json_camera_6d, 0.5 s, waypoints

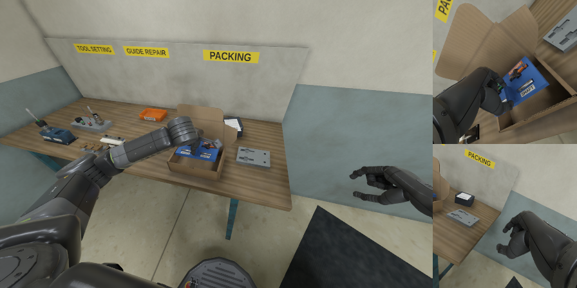R 390 114 399, -24 33 91, 14 -92 37, 19, tips 15 23 125, 15 70 126, 6 44 74, -10 40 66, -21 39 60. L -89 18 616, -18 63 76, -24 72 -65, 22, tips 16 -22 124, 16 -73 125, 7 -45 63, -10 -43 56, -22 -42 51. Base. Head 14 42. Camera 561, -1 -73 -69
{"right": {"position": [0.390, 0.114, 0.399], "rotation": [-0.961, -0.218, -0.170, 0.143, -0.918, 0.371], "gripper": 0.019, "thumb": [0.015, 0.023, 0.125], "index": [0.015, 0.070, 0.126], "middle": [0.006, 0.044, 0.074], "ring": [-0.010, 0.040, 0.066], "little": [-0.021, 0.039, 0.060]}, "left": {"position": [-0.089, 0.018, 0.616], "rotation": [0.953, 0.301, -0.022, -0.241, 0.717, -0.654], "gripper": 0.022, "thumb": [0.016, -0.022, 0.124], "index": [0.016, -0.073, 0.125], "middle": [0.007, -0.045, 0.063], "ring": [-0.010, -0.043, 0.056], "little": [-0.022, -0.042, 0.051]}, "base": [0.000, 0.000, 0.000], "head": [0.243, 0.735]}

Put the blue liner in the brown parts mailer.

{"right": {"position": [0.390, 0.114, 0.399], "rotation": [-0.961, -0.218, -0.170, 0.143, -0.918, 0.371], "gripper": 0.019, "thumb": [0.015, 0.023, 0.125], "index": [0.015, 0.071, 0.126], "middle": [0.006, 0.044, 0.075], "ring": [-0.010, 0.040, 0.065], "little": [-0.021, 0.040, 0.060]}, "left": {"position": [-0.091, 0.055, 0.653], "rotation": [0.955, 0.296, -0.016, -0.233, 0.718, -0.656], "gripper": 0.007, "thumb": [0.018, -0.044, 0.118], "index": [0.018, -0.050, 0.119], "middle": [0.007, -0.045, 0.063], "ring": [-0.010, -0.043, 0.056], "little": [-0.022, -0.042, 0.051]}, "base": [0.000, 0.000, 0.000], "head": [0.243, 0.735]}
